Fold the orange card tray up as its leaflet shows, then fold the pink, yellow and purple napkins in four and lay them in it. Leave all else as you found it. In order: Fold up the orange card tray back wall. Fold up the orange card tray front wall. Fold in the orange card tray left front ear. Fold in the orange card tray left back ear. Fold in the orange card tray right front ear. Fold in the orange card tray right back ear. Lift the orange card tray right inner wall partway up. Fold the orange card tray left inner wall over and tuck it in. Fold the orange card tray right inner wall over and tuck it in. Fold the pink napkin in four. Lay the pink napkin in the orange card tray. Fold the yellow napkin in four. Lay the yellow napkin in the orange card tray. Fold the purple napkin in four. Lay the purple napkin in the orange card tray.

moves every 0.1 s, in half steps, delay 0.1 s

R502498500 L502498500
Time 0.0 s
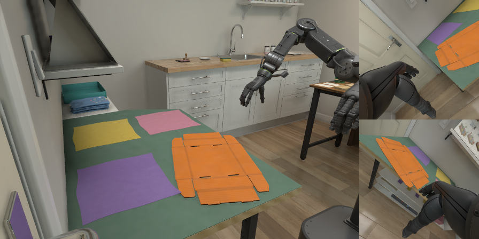C522 R587578489500600500409500459081t513490603i518589604m503590605r489590602l476588586e659504546 L602553367500600500591500541081t513510603i518411604m503410605r489410602l476412586e688503336

L502500500
hold
R504500499e494496501 Le498496498
Re490494502 Le497490496
Re488490502 Le495486497
Re487490504 Le495484497
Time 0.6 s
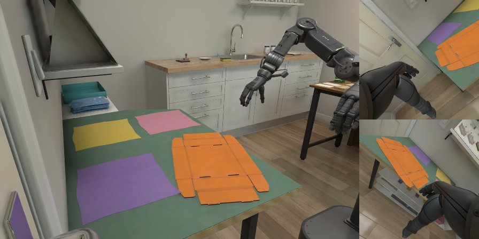C522 R588579489500600500409500459081t513490603i518589604m503590605r489590602l476588586e659503546 L602553367500600500591500541081t513510603i518411604m503410605r489410602l476412586e688502336

Re485490505 Le495482497
Re483492507 L504500497e493480495
Re481492507 Le493478495
R502500500e481492509 Le491474495
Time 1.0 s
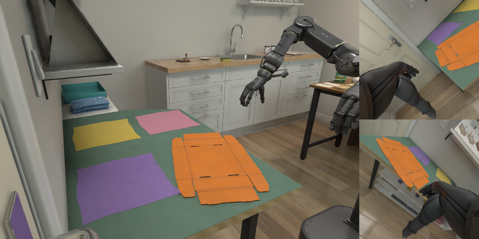C522 R588579489500600500409500459081t513490603i518589604m503590605r489590602l476588586e657501547 L602553367500600500591500541081t513510603i518411604m503410605r489410602l476412586e687499335

Re479494510 Le489472496
Re480496512 Le489470496
Re482496511 Le487470496
Re482498511 Le487470496
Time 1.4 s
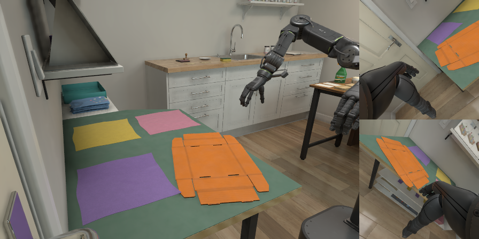C522 R587579489500600500409500459081t513490603i518589604m503590605r489590602l476588586e654500548 L602554367500600500591500541081t513510603i518411604m503410605r489410602l476412586e685494334

Re484498511 Le486470498
Re485500509 Le486472498
Re487500508 Le486474498
Re487500506 Le486474498
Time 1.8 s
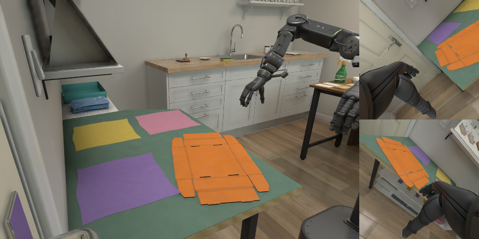C522 R587579489500600500409500459081t513490603i518589604m503590605r489590602l476588586e651499550 L602554367500600500591500541081t513510603i518411604m503410605r489410602l476412586e683489334

Re489498506 Le486474498
Re489498506 Le486474498
Re490498504 Le486474500
Re492500503 Le486476500
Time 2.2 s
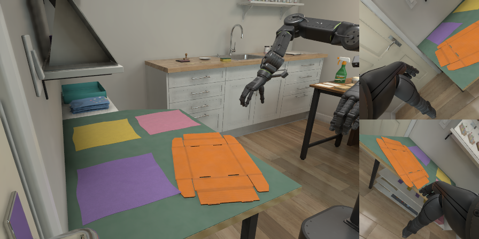C522 R587579489500600500409500459081t513490603i518589604m503590605r489590602l476588586e649498551 L602554367501600500591500541081t513510603i518411604m503410605r489410602l476412586e681484334

Re494500503 L502498500e486478500
R504496499e494498501 Le486478500
Re494498501 Le486476500
Re496498499 Le486476502
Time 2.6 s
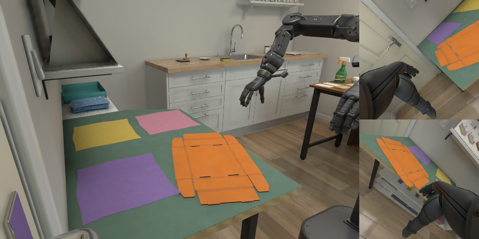C522 R587579489500600500409500459081t513490603i518589604m503590605r489590602l476588586e648497552 L602554367501600500591500541081t513510603i518411604m503410605r489410602l476412586e679480334

Re498500498 Le488478502
Re498500498 L504498499e490484502
Re500500498 Le492488501
Re500500498 Le494490501
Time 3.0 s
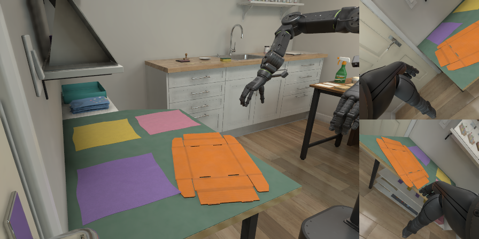C522 R587579489500600500409500459081t513490603i518589604m503590605r489590602l476588586e647497552 L602554367501600500591500541081t513510603i518411604m503410605r489410602l476412586e677476334

R502496500e500500498 Le494492501
hold
hold
hold
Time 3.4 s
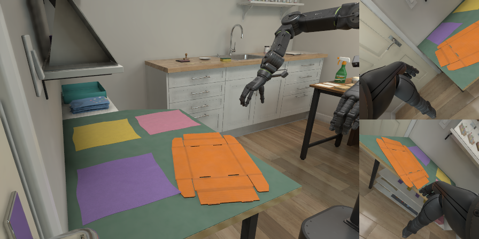C522 R587579489500600500409500459081t513490603i518589604m503590605r489590602l476588586e647496552 L602554367500600500591500541081t513510603i518411604m503410605r489410602l476412586e676474334

hold
hold
B504498499
B512493496
B522487492
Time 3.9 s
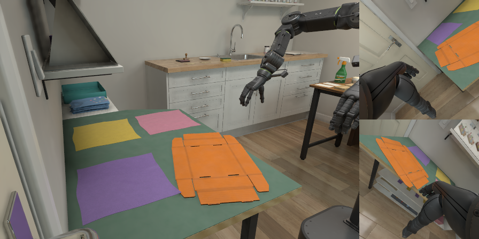C522 R587578490500600500409500459081t513490603i518589604m503590605r489590602l476588586e647496552 L601553368500600500591500541081t513510603i518411604m503410605r489410602l476412586e675474334

B531482489
B538478486
B544474484
B549470483
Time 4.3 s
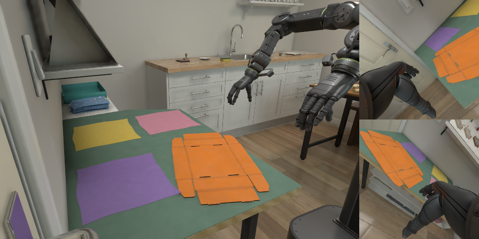C522 R572579496500600500407500462081t513490603i518589604m503590605r489590602l476588586e636497555 L582554374500600500593500538081t513510603i518411604m503410605r489410602l476412586e658475337

B553468481
B555467480
B555468480
B553469482
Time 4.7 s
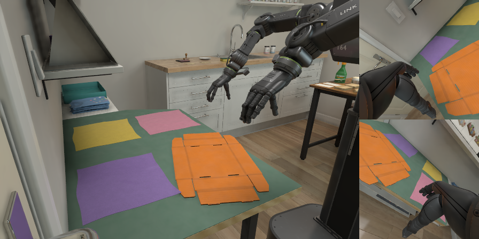C522 R549579508500600500405500467081t513490603i518589604m503590605r489590602l476588586e617496563 L552554385500600500595500533081t513510603i518411604m503410605r489410602l476412586e626474344

B549471483
B545473484
R508496499 B539477486
B531482489
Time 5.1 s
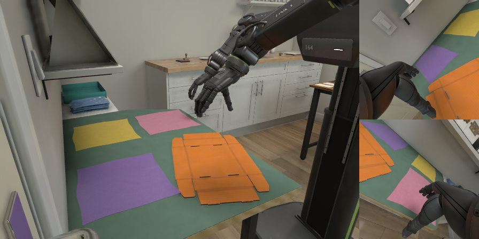C522 R528579520500600500404500472081t513490603i518589604m503590605r489590602l476588586e598496572 L525554397501600500596500528081t513510603i518411604m503410605r489410602l476412586e597474352

B522487492
B513492495
hold
hold
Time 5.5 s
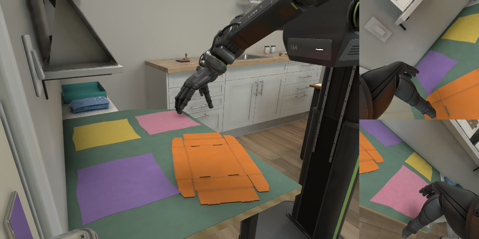C522 R520579525501600500403500474081t513490603i518589604m503590605r489590602l476588586e590496576 L514554402501600500597499526081t513510603i518411604m503410605r489410602l476412586e583474356

hold
hold
hold
L498500500
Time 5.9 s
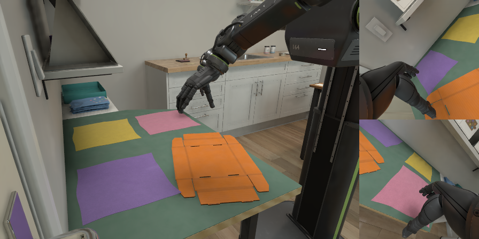C522 R521578525500600500403500474081t513490603i518589604m503590605r489590602l476588586e590496576 L515553402500600500597500526081t513510603i518411604m503410605r489410602l476412586e582474357

hold
hold
hold
hold
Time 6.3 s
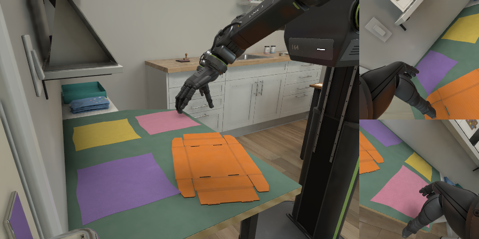C522 R521578525500600500403500474081t513490603i518589604m503590605r489590602l476588586e590496576 L515553402500600500597500526081t513510603i518411604m503410605r489410602l476412586e582474357

hold
hold
Lm500503500
Li498500500m500520498r500513501l500504502
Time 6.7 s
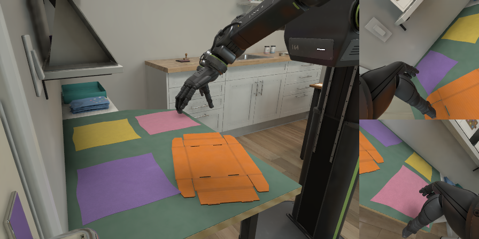C522 R521579525500600500403500474081t513490603i518589604m503590605r489590602l476588586e590496576 L515553402500600500597500526081t513510603i518411604m503410605r489410602l476412586e582474357

Li496500500m501543484r500537494l502524506
Li496500500m502547463r502553471l505549493
Li497500500m501531463r502542456l506550470
Lm501512476l504531460
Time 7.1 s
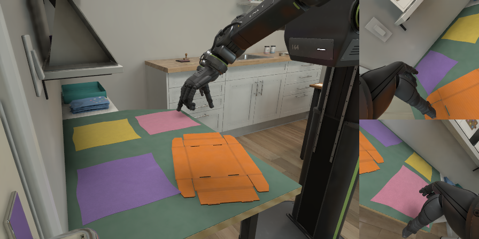C522 R521579525500600500403500474081t513490603i518589604m503590605r489590602l476588586e590496576 L515553402500600500597500526063t513510603i514411604m504458581r490457587l479449588e582474357

Lr501504482l501508472
Lm500501495l500499488
Lr500500498
Rt509506502i500504498m500502500 Lm500500497r500499496l500500497
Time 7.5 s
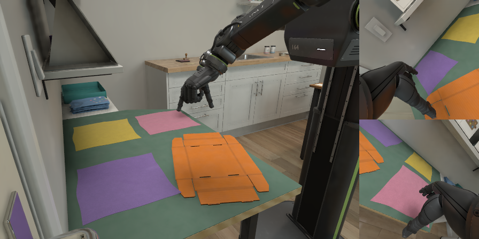C522 R521579525500600500403500474081t513490603i518589604m503590605r489590602l476588586e590496576 L515553402500600500597500526061t513511603i513411604m505463564r492467559l482467552e582474357

Rt536527499i501513494m500509498r500505498l500501499
Rt550553486i503526484m500518495r499510496l497505497 Lr500500498l500500499
Rt539573469i504526481m500529488r497523488l493511491
Rt503575460i504520483m500527486r496525484l492512489
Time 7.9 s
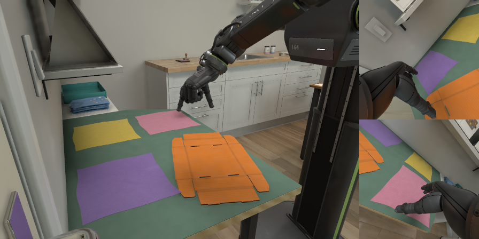C522 R521579525500600500403500474069t556523599i519606595m503603602r489597600l475590585e590496576 L515553402500600500597500526061t513511603i513411604m505463563r492466556l482467550e582474357

Rt487550471i502510490m500516490r497516488l493511489
Rt485523487i501503497m500508493r498508493l496506494
Rt492505499i498495505m500500499r499504496l498503497
Rt495493506i493473519m500477512r500489508l499499501
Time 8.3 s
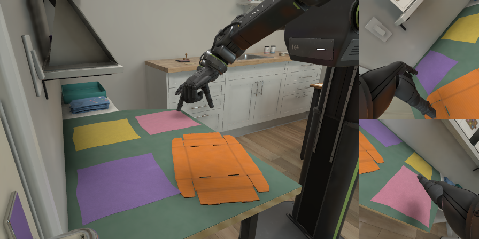C522 R521579525500600500403500474025t553584564i522618585m503625590r485618585l468600575e590496576 L515553402500600500597500526061t513511603i513411604m505463563r492467556l482467550e582474357

Rt491481510i492445523m500433510r503449516l503472513
Rt483469508i495436516m502417479r506420493l510441503
Rt473462499i498450504m502438461r506430465l513437477
Rt478471494m502474463r505463458l509459463
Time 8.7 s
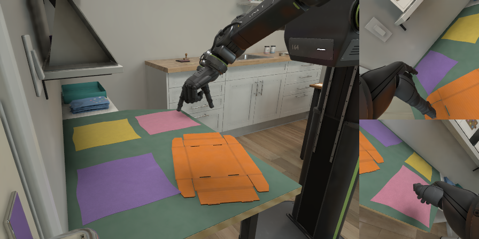C522 R521579525500600500403500474000t538563574i514561608m504548589r487553594l476558586e590496576 L515553402500600500597500526061t513511603i513411604m505463563r492467556l482467550e582474357

Rt484481494l504487472
Rt493492497m500499495l503499491
R504498497t497498498i500497499r500500495l501501496 Lt500498500i500501500
R506500485500496500500t498498499i501495499 L500506498t500493501i500507501
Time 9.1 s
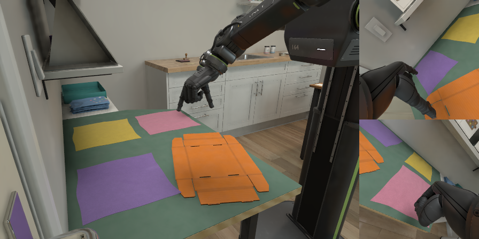C522 R521579525500600500403500474000t519538568i514545606m505536563r491533558l481532553e590496576 L515553402500600500597500526061t513511603i513411604m505463563r492467556l482467550e582474357

R508500466500490500500 L498514498500502500500t500490499i500511496
R514502439500484500500t499499500 L494528499t500488494i500515489
R518504416500478500500 L491538497500504500500t500486487i500513487
R520506401500474500500 L488546498500506502500t500490488i500509491
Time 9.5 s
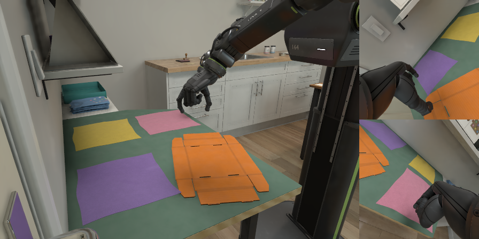C522 R522579518500600500405500468000t517537567i515539604m505536563r492533555l481533550e590500576 L514556402501600500597499525040t513498601i513427598m505463563r492467556l482467550e582476357

R521508397500472500500 L488548498500506502500t500497493i500503496
R523506395500470502500 L488548498500506502500t500498497i500502499
R523506395500470502500 L488548498t500499500i500502499
R523506395498470500500 L488548500500506500500t500494500i501507499m500500498r500500498l500500499e493546505
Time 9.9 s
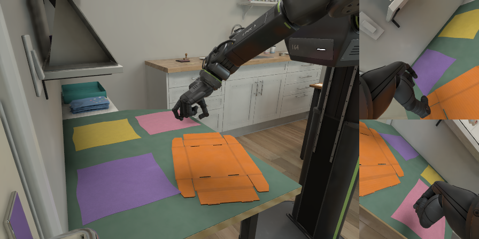C522 R525581501500600501412500453000t517537567i515539604m505536563r492533555l481533550e587513572 L511565402500600500598500522030t513491591i513433591m505463563r492467556l482467550e580482358

R523506395498472500500 L488550500t500498499i500501500m501500500r500500499l501500500e493552505
R521506395498472500500 L488550498500506500500t500496499i501503500m500500499e491546510
R521506395500472500500 L488548498500506502500t500501499i500496500m500500501r500500501l500500501
R523508397500470500500 L488550498
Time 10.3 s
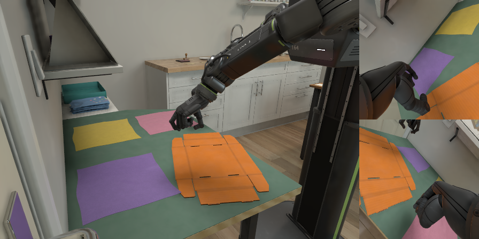C522 R528582482500600500421500438000t517537567i515539604m505536563r492533555l481533550e583527564 L509574402501600500598499518024t513487591i514436591m505463562r492467555l483467550e578490360

R523506397500470500500 L488548498500504502500i499497500
R521506395498470500500 L488550500500504502500
R521508395498472500500 L488548500500506502500
R517516398498470500500 L488548498500506502500
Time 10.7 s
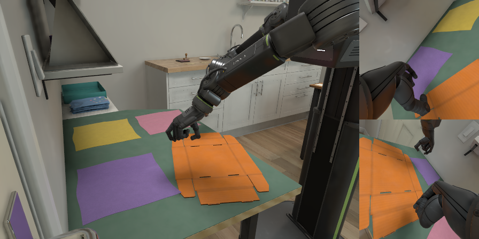C522 R531584464500600500433500425000t517537567i515539604m505536563r492533555l481533550e577537552 L506583402500600500599500516027t513488590i513433591m505463562r492467556l482467550e577496362

R512528403500468502500e467528422 L488548500500506500500
R505546410500464502500 L488548500500506500500
R497560419500464500500 L486548500
R494570426498462500500 L488550500500504502500e500550522
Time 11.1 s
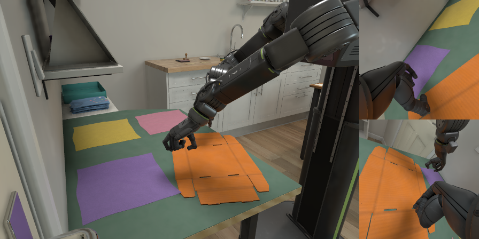C522 R532589448500600501449501414000t517537567i515539604m505536563r492533555l481533550e571543539 L503591402501600500599499512027t513488590i513433591m505463562r492467556l482467550e576502366

R490572429498462500500 L488548500500504502500e502552522
R492564439498468500500 L490542500500506502500
R494550450498474500500 L492532499
R497530470 L496520499
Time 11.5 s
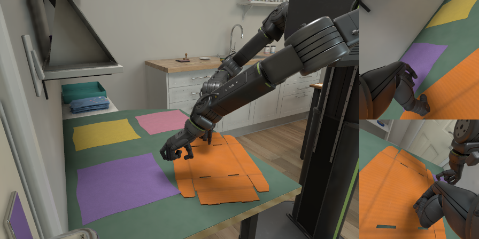C522 R530601436501600500469501405000t517537567i515539604m505536563r492533555l481533550e567546527 L501600402500600500600500509027t513488590i513433591m505463562r492467556l482467550e575510370

R500514486500492502500
R502504498500498502500
hold
hold
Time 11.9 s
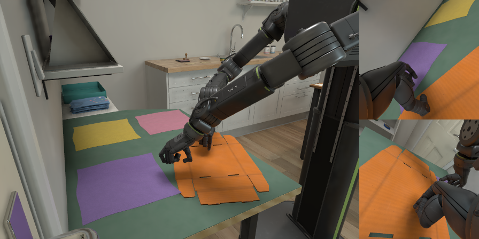C522 R530604433500600500474500403000t517537567i515539604m505536563r492533555l481533550e565546522 L500601402500600500600500508027t513488590i513433591m505463562r492467556l482467550e576513371

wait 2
R502498500 L504498499
hold
R504496499
L504498501
R502498502
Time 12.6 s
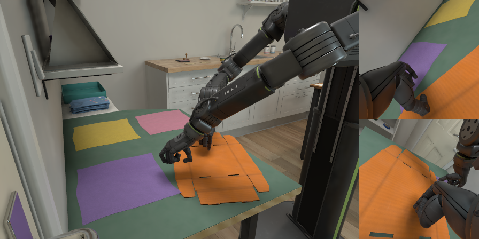C522 R530604433500600500474500404000t517537567i515539604m505536563r492533555l481533550e565546522 L500601402500600500600500509027t513488590i513433591m505463562r492467556l482467550e576513371

hold
hold
R502500500
R502504500
R502508500
